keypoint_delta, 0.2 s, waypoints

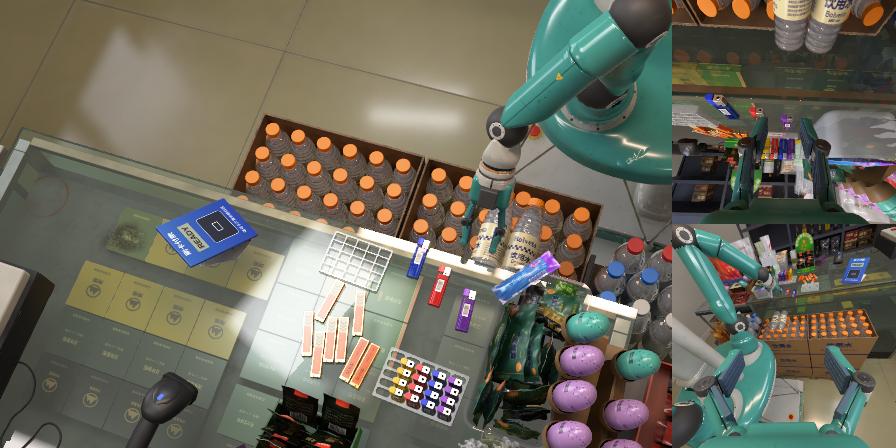R 91 1376 1295, -9 36 -93, -96 21 17, 96. L 70 1625 612, -22 77 -60, 94 0 -34, 41. Camera 1681, -11 92 37, 99 12 0

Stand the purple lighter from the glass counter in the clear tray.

L500499499
